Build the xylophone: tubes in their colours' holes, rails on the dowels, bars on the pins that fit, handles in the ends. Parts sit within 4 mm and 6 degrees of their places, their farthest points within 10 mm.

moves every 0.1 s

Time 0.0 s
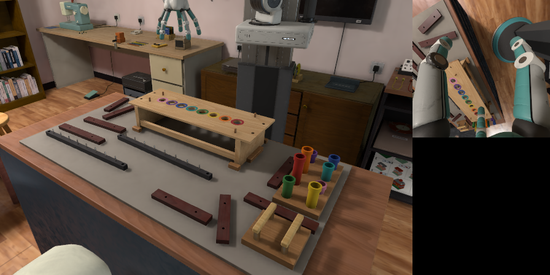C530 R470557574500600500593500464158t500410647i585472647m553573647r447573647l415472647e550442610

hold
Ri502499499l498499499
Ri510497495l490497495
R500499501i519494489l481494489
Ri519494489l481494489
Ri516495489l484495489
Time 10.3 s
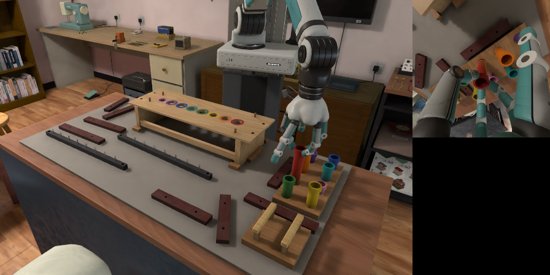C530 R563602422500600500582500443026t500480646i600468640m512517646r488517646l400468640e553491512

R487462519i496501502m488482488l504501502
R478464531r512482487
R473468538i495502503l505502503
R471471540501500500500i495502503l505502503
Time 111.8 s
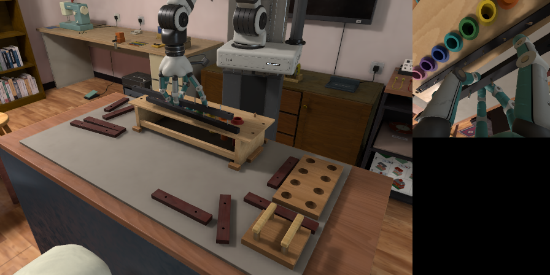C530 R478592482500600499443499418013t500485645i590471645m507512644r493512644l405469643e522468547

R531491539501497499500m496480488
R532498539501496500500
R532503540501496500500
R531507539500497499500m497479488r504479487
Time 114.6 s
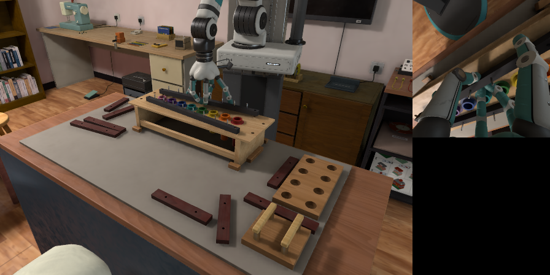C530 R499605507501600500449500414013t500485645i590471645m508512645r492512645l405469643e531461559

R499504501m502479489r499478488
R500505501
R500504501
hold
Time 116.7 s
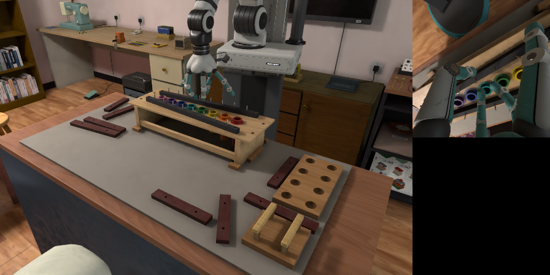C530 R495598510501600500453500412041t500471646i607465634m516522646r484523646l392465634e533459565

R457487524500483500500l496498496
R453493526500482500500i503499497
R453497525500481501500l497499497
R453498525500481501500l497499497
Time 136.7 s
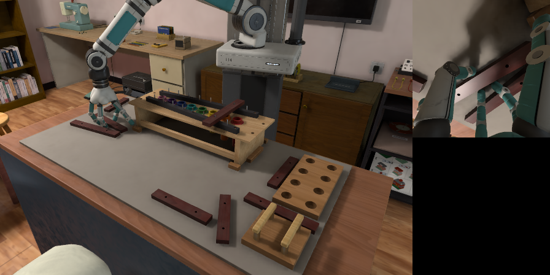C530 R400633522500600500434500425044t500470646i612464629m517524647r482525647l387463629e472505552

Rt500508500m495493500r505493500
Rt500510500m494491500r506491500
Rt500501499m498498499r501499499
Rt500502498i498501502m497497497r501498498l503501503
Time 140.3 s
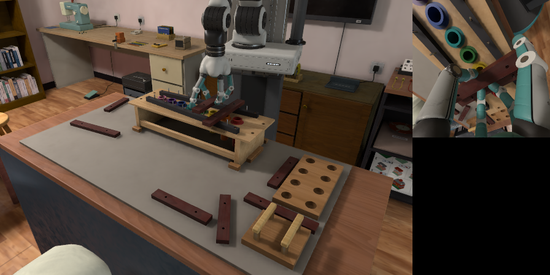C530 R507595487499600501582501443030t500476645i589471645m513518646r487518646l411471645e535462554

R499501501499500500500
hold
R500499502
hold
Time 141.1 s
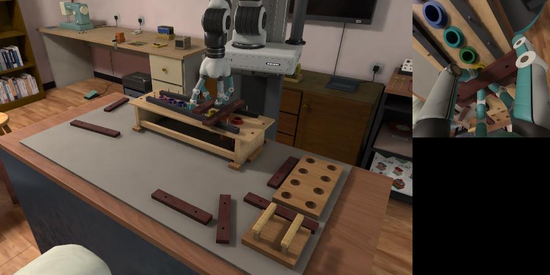C530 R507596487499600500582501443030t500476645i589471645m514518646r487518645l411471645e534462554

hold
R498499501
hold
hold
hold
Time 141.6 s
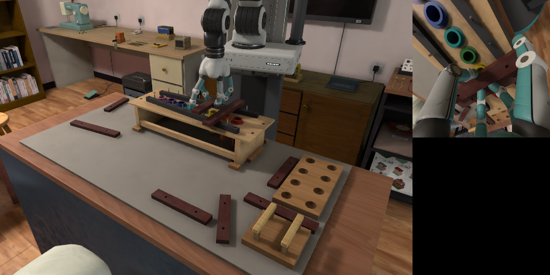C530 R507596487499600500582501443030t500476645i589471645m514518646r487518645l411471645e534462554

R500503501
R500506501500501500500
R499507501
R499505501
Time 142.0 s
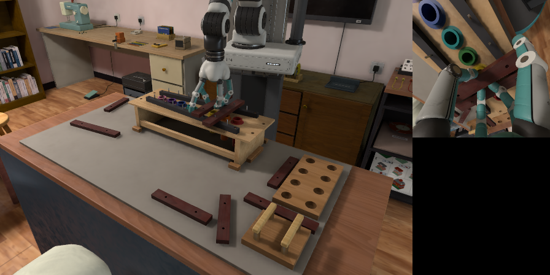C530 R507599487499600500582501442030t500476645i589471645m514518646r487518645l411471645e534463552

R500502501
R500500502
hold
Rm501492498r498493498
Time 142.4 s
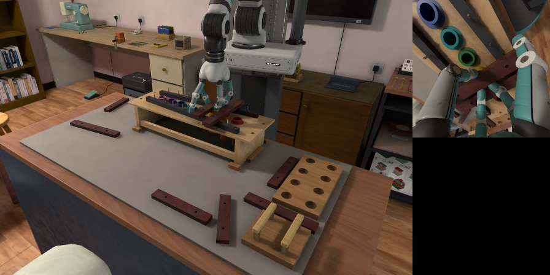C530 R507599487499600500582501442030t500476645i589471645m514518646r487518645l411471645e533463552

hold
hold
R500502501
R500505501
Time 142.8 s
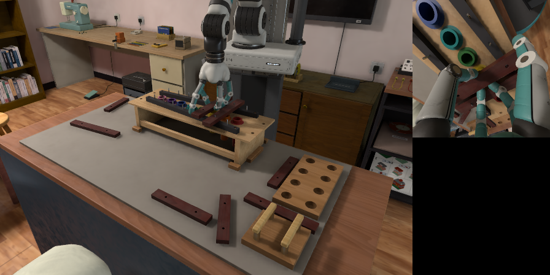C530 R507600487499600500582501442030t500476645i589471645m514518646r486518645l411471645e533463551

R500507501
R500506501
hold
R500501501
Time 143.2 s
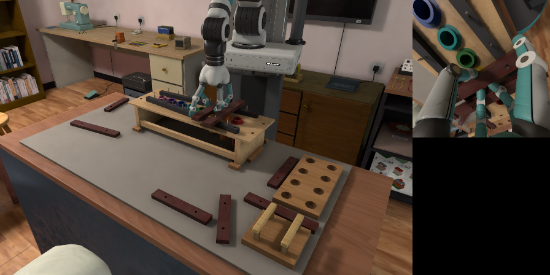C530 R507602487499600500582501442030t500476646i589471645m514517646r486518645l411471645e533464550

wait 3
R499500501t500505498m501496499r499497500
R498500502t500501500m500501500r499500500
Rt500499500
Rt500499500m501500500r499500500
Rt500498500m501500500r499500500
Rm502501500r498501500
Rt500497500m503503500r497503500
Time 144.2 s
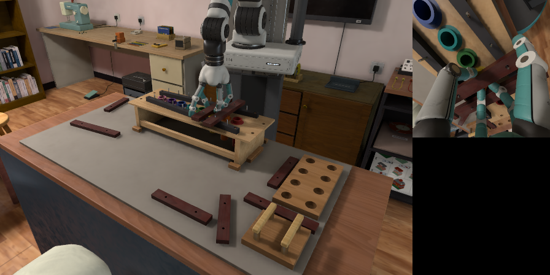C530 R506602487500600500582500442033t500474646i589471645m514519646r486519645l411471645e532464550

R499498502t500498500m504503500r496503500
R499494502m504503500
R500489501m504502500r496502500
R500481501r499500500
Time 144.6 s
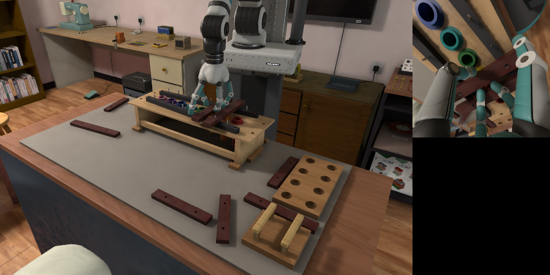C530 R506600487499600500582501442040t500472646i589471645m517522646r483522645l411471645e533463552

R500478501i509497495m501502500r500501500l491497495
R499482501t500499500i516495491m500502501r501501501l487495492
R499489501t500498500i516495491r500502501l483494490
Ri515495490l485495490
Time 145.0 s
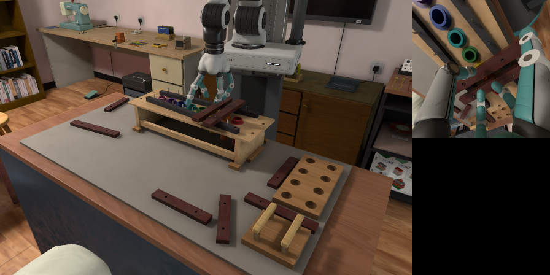C530 R506593487499600500582501442043t500471646i602467638m518524646r483523646l400467639e535461556

Ri510497492l491497493
R500499501i505498495l493498494
Rt500500501i504499496
Ri503499497 B501503500
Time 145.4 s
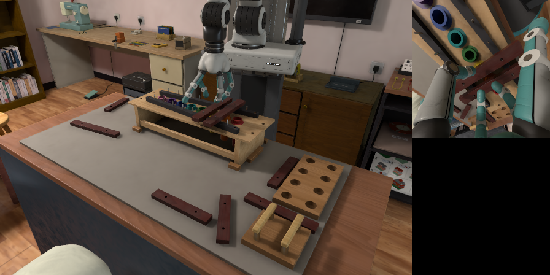C530 R506592487499600500582501442044t500470646i609464633m518524647r482524646l389464631e535461557

B503513500
B507528501
Ri504499496 B510541501
B512549501
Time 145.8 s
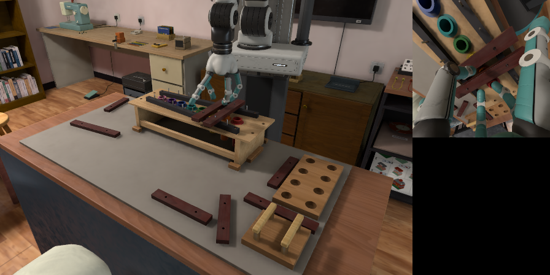C530 R515592481500600500582500443044t500470647i610464631m518524647r482524646l388464630e544461550

B511549501
B509541501
Ri502499498 B506527500
R496499504 B503510500
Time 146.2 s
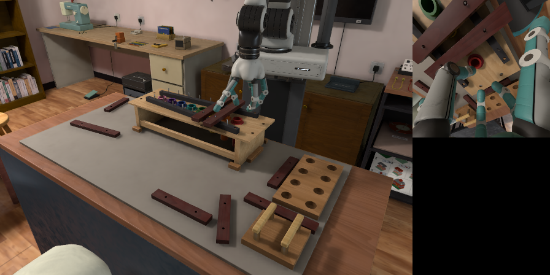C530 R532592470499600500582501443044t500470647i611464631m518524647r482524646l388464630e560461540

Ri503499497
hold
hold
hold
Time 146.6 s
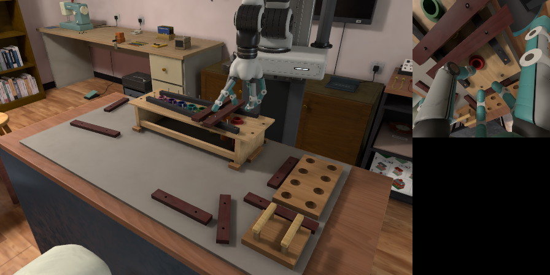C530 R530592470499600500582501443044t500470647i611464631m518524647r482524646l388464630e559461540

hold
hold
hold
hold
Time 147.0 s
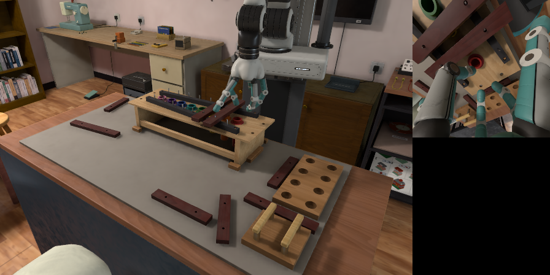C530 R531592470499600500582501443044t500470647i611464631m518524647r482524646l388464630e560461540

R502501495500496500500
R504504487500492500500
R506507479501487500500
R508508474501483501500
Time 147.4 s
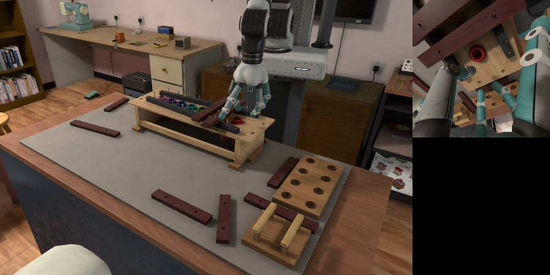C530 R533595463499600501590502456044t500470647i611464631m518524647r482524646l388464630e559463535

R509509472502481501500
R510509471502481501500
R510509471503482501500
R509509472503482501500
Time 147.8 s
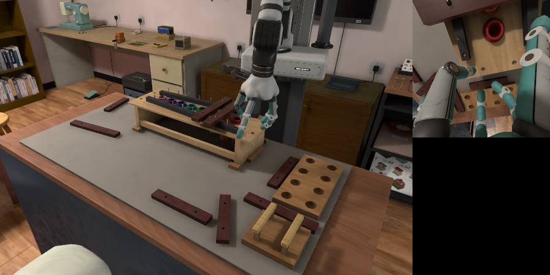C530 R537599450496600505598505483044t500470647i611464631m518524647r482524646l388464630e558468522

R509509472504482501500
R509508472504482501500
R509508472504483501500
R509509473505483501500
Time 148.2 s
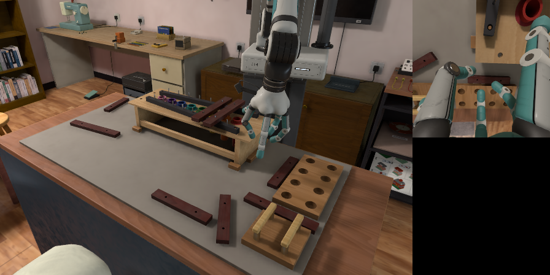C530 R542603437492599511599507510044t500470647i611464631m518524647r482524646l388464630e560476510

R509509473506483501500
R509509472506483501500
R509509472505482500500
R508509472505482499500
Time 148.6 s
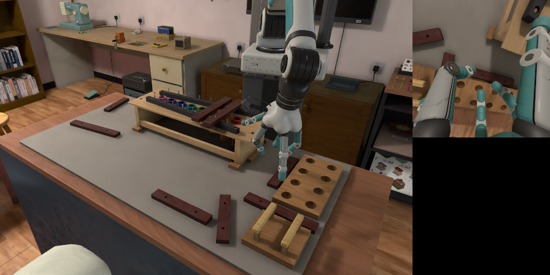C530 R546608424488598518593505537044t500470647i611464631m518524647r482524646l388464630e562487498

R508509472505483499500
R509509472505483499500
R509509472505482498500
R509509472505482498500
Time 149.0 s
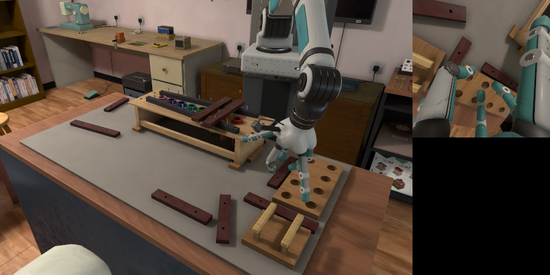C530 R550612412484596522579499561044t500470647i611464631m518524647r482524646l388464630e565501488

R509509472504483497500
R509509473503483497500
R506507478503486497500
R504505485502490498500
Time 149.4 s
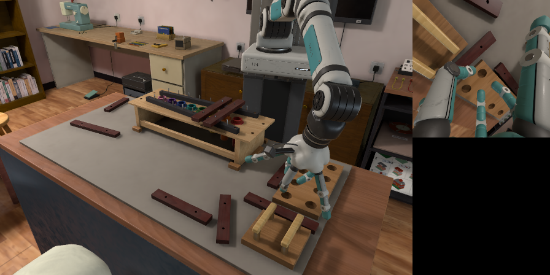C530 R553616400483595525563491577044t500470647i611464631m518524647r482524646l388464630e567517481

R502502493500495499500
hold
hold
hold
hold
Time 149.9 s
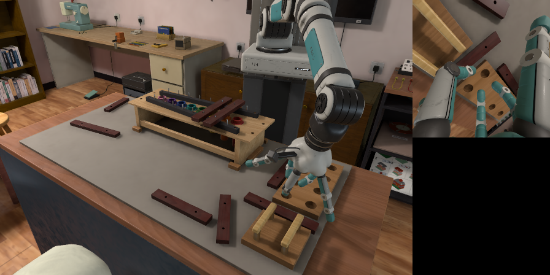C530 R554616399483596524561491579044t500470647i611464631m518524647r482524646l388464630e567519480

R499504503
R498510504
R496517506
R496522508
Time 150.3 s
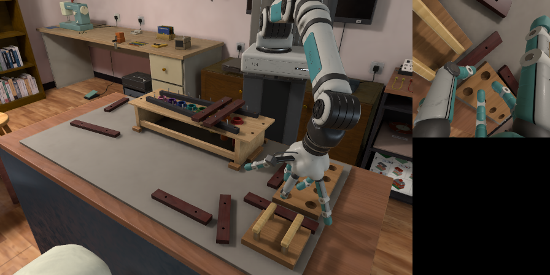C530 R553621400483596524561491579044t500470647i611464631m518524647r482524646l388464630e567521479

R496519507
R496512505
R493505507
R489500510
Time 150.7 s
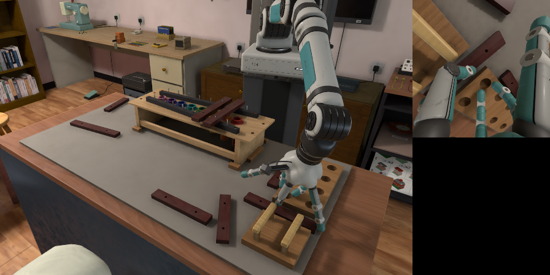C530 R551627403483596524561491579044t500470647i611464631m518524647r482524646l387464629e566521479

R484498513
R481499516
R480499517
R479498516
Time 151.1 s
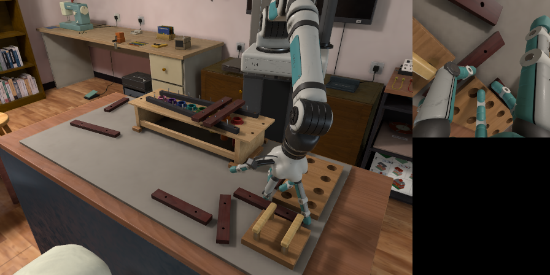C530 R544627409483596524561492579044t500470647i611464631m518524647r482524646l387464629e562515482

R479499516
R479499516
R480499517
R480498517
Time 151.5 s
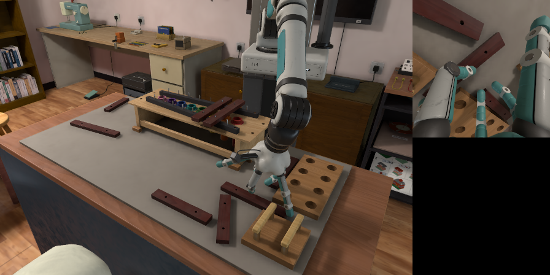C530 R535627415483596523561492579044t500470647i611464631m518524647r482524646l387464629e558510484

R480499516
R480499516
R480499517
R480499516
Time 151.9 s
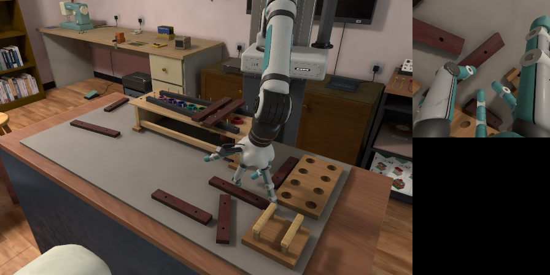C530 R526627422483596523561492579044t500470647i611464631m518524647r482524646l387463629e553506487

R479499516l501500501
R480499516
R483499514
R487498511l501500501
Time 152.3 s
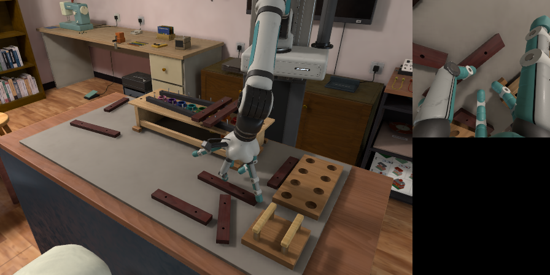C530 R518627428483596523561492579044t500470647i611464631m518524647r482524646l387463629e549503490

R492494506500500500500
R496491501499500499500
R496493497495500496500
R494498494491500493500
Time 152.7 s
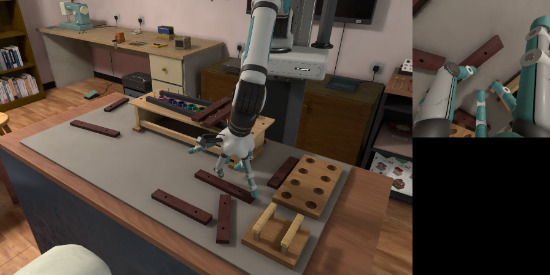C530 R515625428486597520561492579044t500470647i611464631m518524647r482524646l387463629e547500492

R493502492488500491500
R493504491486500491500
R493504492489500493500
R493504493493500495500
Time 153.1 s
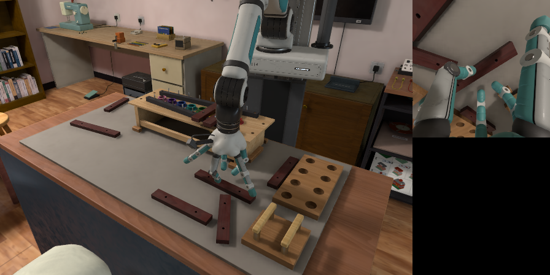C530 R513627424498600503560499580044t500470647i611464631m518524647r482524646l387463629e542498495

R496503495496500497500
hold
hold
hold
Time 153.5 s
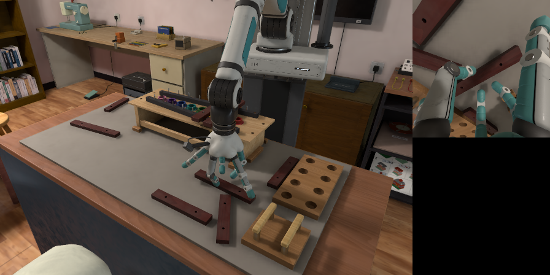C530 R512628422500600500560500580044t500470647i611464631m518524647r482524646l387463629e541499495

hold
R502504500500501500500
R504509500500502501500
R503512500
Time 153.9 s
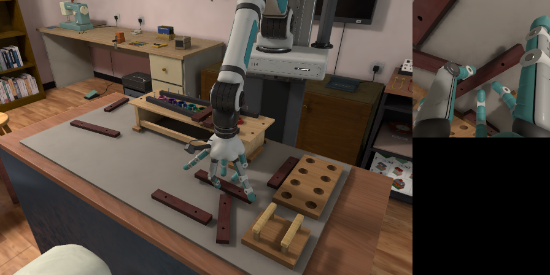C530 R513630422500600500562500579044t500470647i611464631m518524647r482524646l387463629e541500494

R501512501
R500507501
hold
R500499501
hold
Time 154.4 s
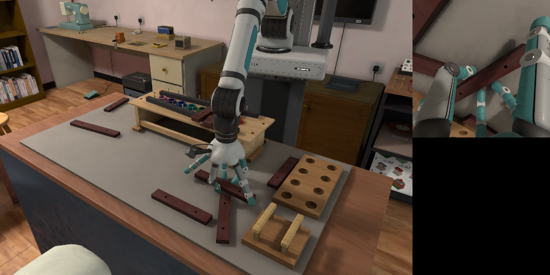C530 R513633422499600500562500579044t500470647i611464631m518524647r482524646l387463629e541502493

Rt500503500i502499498m499499500r501500501
R499500501t500506500m497496500r503497501
Rt500509500m495493500r505494500
R500500501t500506500i501500499m493491500r506491500
Rt500506500m496496500r504495500
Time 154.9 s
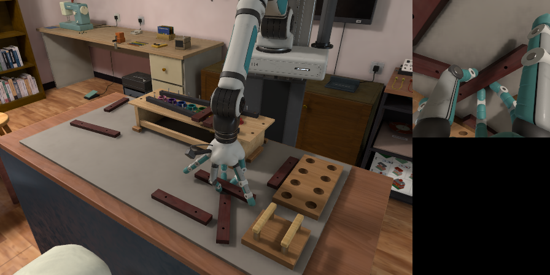C530 R513633422499600500562500579033t500476648i613463629m515520647r486520647l387463629e541503492

Rt500504499m499498499r501498499
Rt500509496i499500500m497496497r502496497l501500501
R500500502t500512493i497501503m496492495r504493495l505502504
R500494502t500513493i494502505m495490495r505491495l506502506
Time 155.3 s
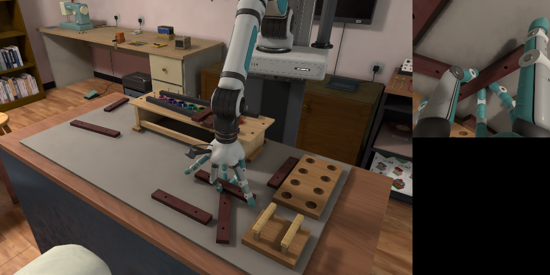C530 R513633422499600500562500579031t500478647i609465633m513520647r487520647l389464630e541502492

R499485502i494502505l506502505
R496472503500503500500i494502505r504491496l506502505
R492462506500506499500t500511494i494502504m496490495r503491496l506502505
R487455510499509499500l506502505
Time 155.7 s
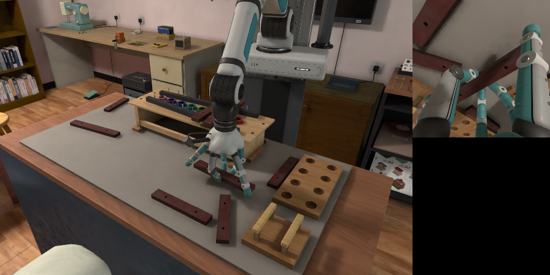C530 R511623423500600500565500576030t500478647i603467638m513520647r487520647l396466637e542496497

R483453514500513500500l506502504
R483455518500516500500m497490496l503501502
R484459522500517500500
R486465525501518500500r503491496l503501502
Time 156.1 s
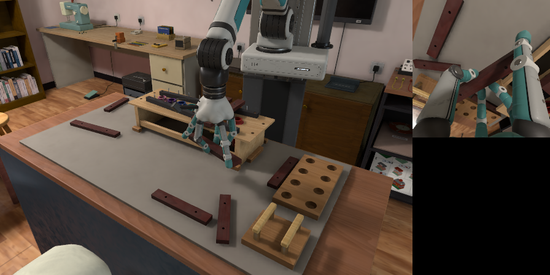C530 R504604430500600499580501560030t500478647i595469643m513519647r487519646l401468640e541484507

R488471528501518500500
R491478529500518500500
R493482531500518500500
R495485532501518500500
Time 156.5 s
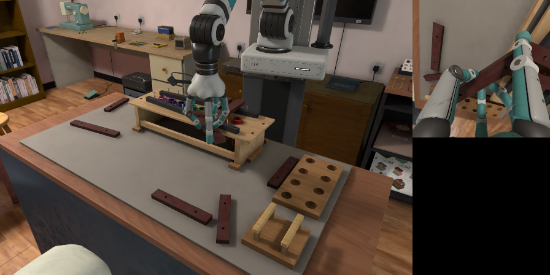C530 R500594442500600499594501535030t500477647i595469643m513519647r487519646l404469642e543476517

R496488532501518500500m498490495r502491496
R497491533500518500500
R497493534500518500500
R498494535500518500500
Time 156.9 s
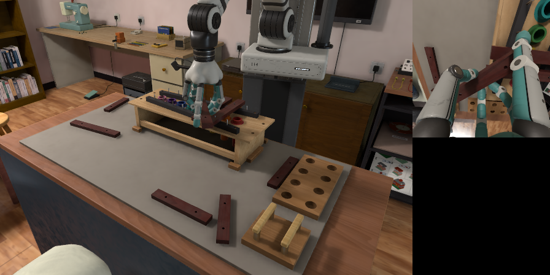C530 R498590457500600500600500508030t500477647i595469643m513518646r487519646l404469642e545469527

R498496535500518500500
R499497534501518500500
R499498535501518500500
R499498535500518500500m499490496r501491496
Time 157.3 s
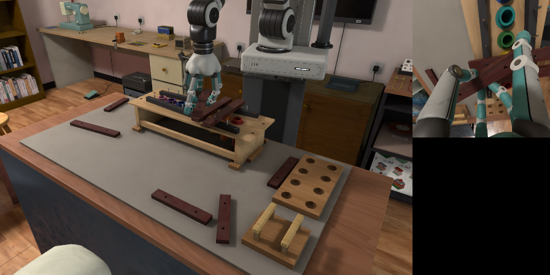C530 R498589472499600500598501480030t500477647i595469643m513518646r487519646l404469642e548465536

R499498535500518500500
R499500535500518500500
R499503534500518500500
R499509530501516500500r500491497
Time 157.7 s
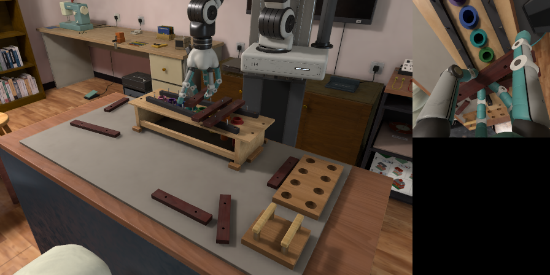C530 R497589487499600499589500454030t500477647i595469643m514518646r487519646l404469642e551461544

R499515525501512500500
R499516515500507500500
R500512506500503500500
R500506502
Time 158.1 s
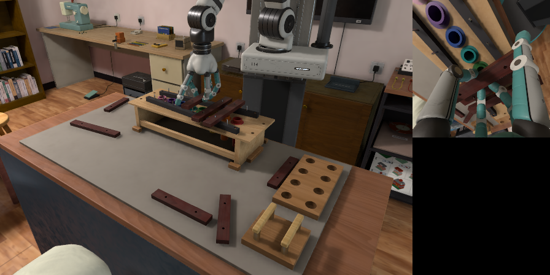C530 R497596493500600500582500443030t500477647i595469643m514518646r487518646l404469642e549462544

R500501500
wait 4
Rt500513494m499490496r499491497
hold
hold
R500502501
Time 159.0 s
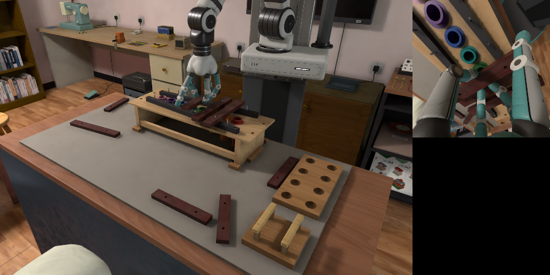C530 R497596493500600500582500443030t500477647i595469643m514518646r487518646l404469642e549462544

R500505501500501500500
R500507501
R500506501
Rm500490497
